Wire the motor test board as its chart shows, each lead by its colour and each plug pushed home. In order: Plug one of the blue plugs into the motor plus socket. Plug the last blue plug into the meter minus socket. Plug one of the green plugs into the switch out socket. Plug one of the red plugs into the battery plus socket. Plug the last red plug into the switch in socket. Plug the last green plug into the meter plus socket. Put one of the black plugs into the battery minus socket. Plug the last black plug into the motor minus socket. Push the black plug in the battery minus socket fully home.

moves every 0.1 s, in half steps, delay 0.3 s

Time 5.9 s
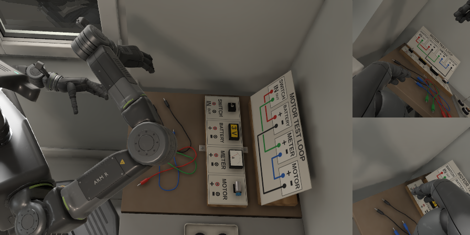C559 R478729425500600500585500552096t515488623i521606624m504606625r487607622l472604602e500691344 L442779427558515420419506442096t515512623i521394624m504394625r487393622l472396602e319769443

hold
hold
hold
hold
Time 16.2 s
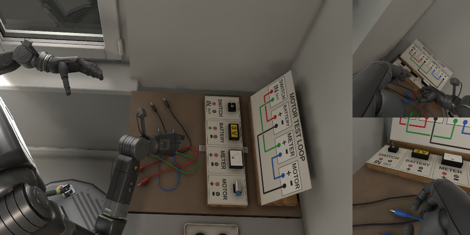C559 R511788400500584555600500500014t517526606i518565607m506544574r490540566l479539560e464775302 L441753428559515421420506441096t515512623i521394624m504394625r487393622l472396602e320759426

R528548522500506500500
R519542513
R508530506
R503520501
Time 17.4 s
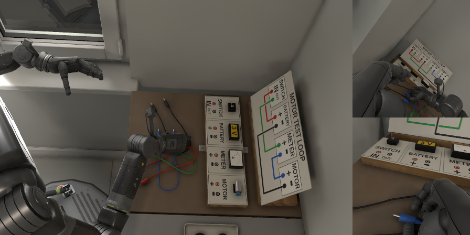C559 R518800406502584554600500496012t517528607i518566608m506544575r490540566l479539560e464775308 L441753428559515421420506441096t515512623i521394624m504394625r487393622l472396602e320759426

hold
Ri500494500
Ri501494500r499500500
Rt500501500i501494500
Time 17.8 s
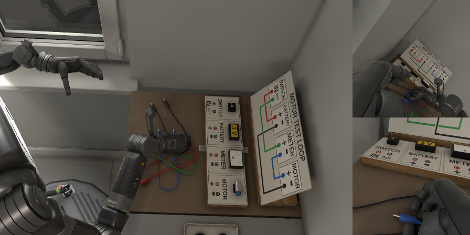C559 R518800406502584554600500496010t517529607i518565608m506544575r491540566l479539560e464775308 L441753428559515421420506441096t515512623i521394624m504394625r487393622l472396602e320759426

Rt500502500i501494500
Rt500503499i500494499
Rt500501499i500497498
Rt501505497i501494496m500500498r500501498l500500498
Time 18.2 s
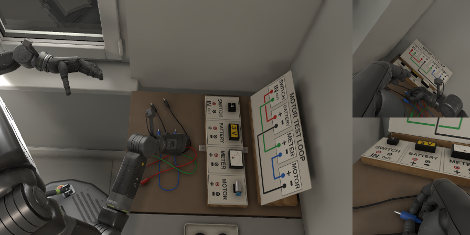C559 R518800406502584554600500496002t517533607i519557609m506544574r490540566l479539560e464775308 L441753428559515421420506441096t515512623i521394624m504394625r487393622l472396602e320759426

Rt501509496i502491495m500500497r500500497
Rt501509496i502491495m500500497r500500497l500500497
Rm500500497r500500497
Rm500500497r500500497l501500498
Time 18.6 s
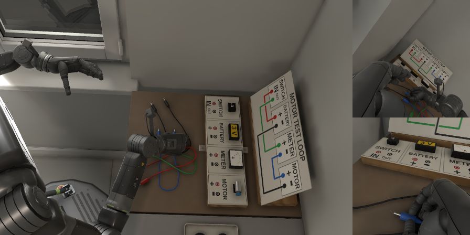C559 R518800406502584554600500496001t517534607i519555609m506544574r490540566l479539559e464775308 L441753428559515421420506441096t515512623i521394624m504394625r487393622l472396602e320759426

Rm500500497r500500497l501501498
hold
Ri501491494m500500497r500500497l500500498
hold
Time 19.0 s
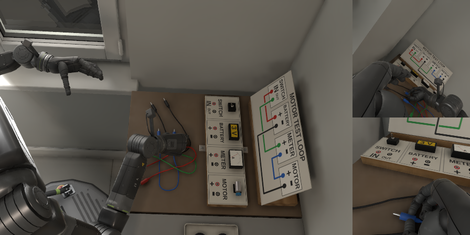C559 R518800406502584554600500496001t517534607i519555609m506544570r490540562l479539556e464775308 L441753428559515421420506441096t515512623i521394624m504394625r487393622l472396602e320759426

Rm500500497r500501497l500500498
hold
Rm500501497l500501498
R499502498t501511494i502489493r500501499
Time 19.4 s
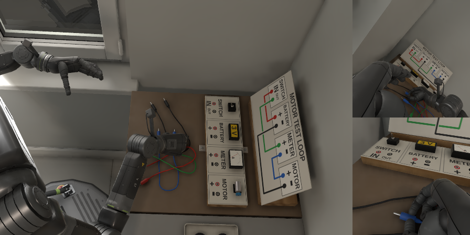C559 R518800406502584554600500496001t517534607i519555609m506544566r490540559l479540554e464775308 L441753428559515421420506441096t515512623i521394624m504394625r487393622l472396602e320759426

R499494498t502516491i503485490m500501499r499502499l500501499
R501482497t502517491i502484489
R504466494498498501500t502515492i500486491
R507454489492496501500t502510495i501489494r500501499
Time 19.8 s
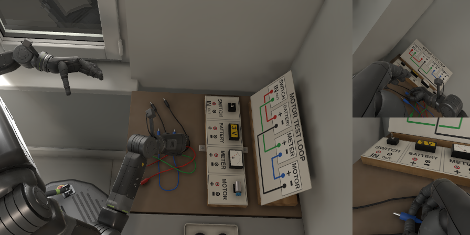C559 R518800406502584554600500496001t517534607i520555609m506545563r490541557l479541552e464775308 L441753428559515421420506441096t515512623i521394624m504394625r487393622l472396602e320759426

R513444481475490500500t501508496i502491495
R517440474458482501500e571462517
R520442464449476500500t501509496i502490494
R523448455446476497500t502511495i502489493
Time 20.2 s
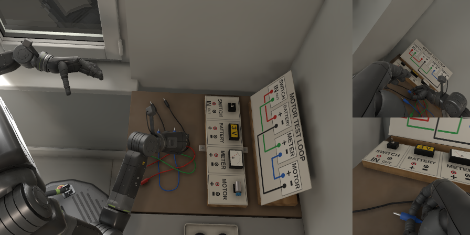C559 R518795405501585552600500497001t517534607i518555609m506545563r490543556l478542551e466775308 L441753428559515421420506441096t515512623i521394624m504394625r487393622l472396602e320759426

R527456447446476495500t502512493i502488491
R530462444445476493500t502514492i503486490
R533472439447476492500t502515491i503485489
R536478438448476490500t502514492i503486490
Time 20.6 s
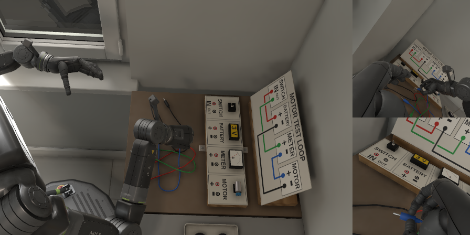C559 R521784397498597523599500511001t517534607i519555610m506545563r490543556l478542551e480767311 L441753428559515421420506441096t515512623i521394624m504394625r487393622l472396602e320759426

R540486434449476487500t501510495i502490494m500500499
R540492436450476483500t501508496i502491495
R540498436449476481500
R541502440451478480500i502491494e527466468
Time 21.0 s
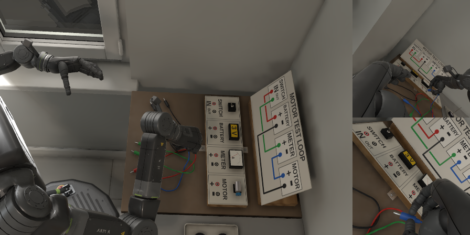C559 R528778384504599487596500528001t517534607i518555609m506545563r490543556l478542551e490758310 L441753428559515421420506441096t515512623i521394624m504394625r487393622l472396602e320759426

R543508444453478478500
R545514450452476476500
R544522456454476475500
R545524464458478474500
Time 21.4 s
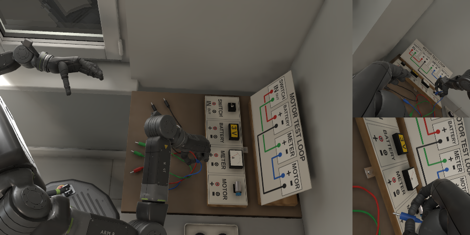C559 R537777370521587456590500543001t517534607i520555610m507545562r490543556l478542551e496751304 L441753428559515421420506441096t515512623i521394624m504394625r487393622l472396602e320759426

R538524475465480476500
R530524484472484480500
R524520490486490488500
R521518493494496496500
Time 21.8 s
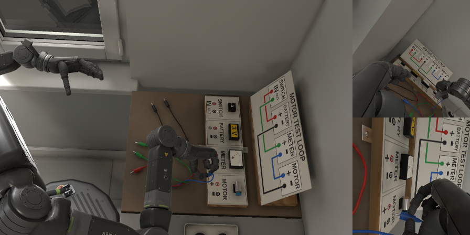C559 R547780360544564436582501557001t517534607i520555609m507545562r490543556l478542551e499747299 L441753428559515421420506441096t515512623i521394624m504394625r487393622l472396602e320759426

R514510498
hold
hold
R500500500
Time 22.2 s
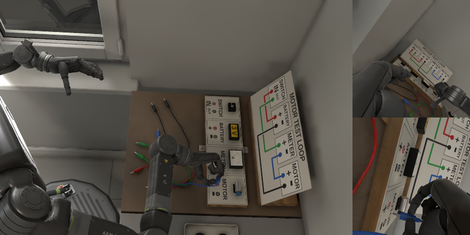C559 R553783358554550433578500563001t517534606i520555609m507545562r490543556l478542551e498747298 L441753428559515421420506441096t515512623i521394624m504394625r487393622l472396602e320759426

hold
R502502499501500497500
R505502503504500494500
R508504504508500491500
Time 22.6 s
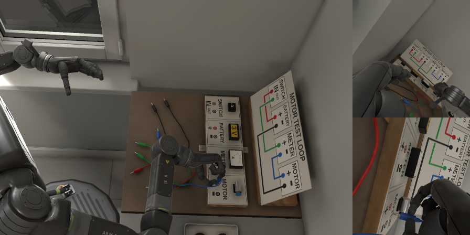C559 R553784358554550433578500563001t517534606i520555609m507545562r490543556l478542551e498747298 L441753428559515421420506441096t515512623i521394624m504394625r487393622l472396602e320759426

R509504503510500491500
R507506502506500492500
R504506501
R503506501
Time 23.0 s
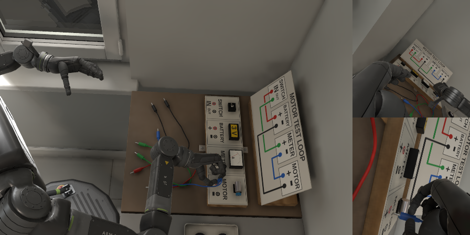C559 R554785358556550435578495563001t517534607i520555609m507545562r490543556l478542551e498748298 L441753428559515421420506441096t515512623i521394624m504394625r487393622l472396602e320759426

R502504499
R500506500
R500506500
R500506500
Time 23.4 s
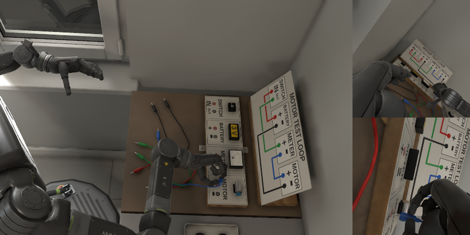C559 R555786359558550435577492563001t517534607i520555609m507545562r490543556l478542551e497749298 L441753428559515421420506441096t515512623i521394624m504394625r487393622l472396602e320759426

hold
Rt501509496i500490494m500500501
Rt502511495i501488493
Rt502513493i502487491
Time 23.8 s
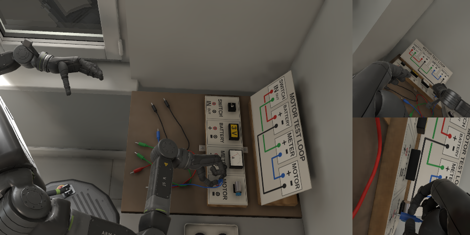C559 R555787359558550435577491563001t517534607i520555609m507545562r490543556l478542551e497749298 L441753428559515421420506441096t515512623i521394624m504394625r487393622l472396602e320759426

Rt503516491i504484488
R497504499t504522487i505479484
R491508499t504523485i505478482
R491514499t504521487i505479484
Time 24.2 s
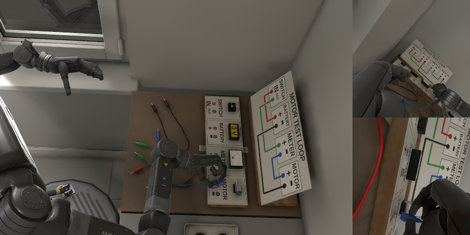C559 R555787359558550435577492563001t517534607i519555610m506545563r490543556l478542551e497749298 L441753428559515421420506441096t515512623i521394624m504394625r487393622l472396602e320759426

R495520497t504523485i506477481
R497522497
R497526497501500502500
R496530495e498504501
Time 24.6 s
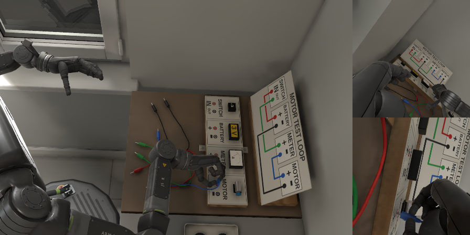C559 R554788358558550436577491563000t517535607i518555610m507545563r490543556l478542551e497750298 L441753428559515421420506441096t515512623i521394624m504394625r487393622l472396602e320759426

R496532495
R496528495
hold
hold
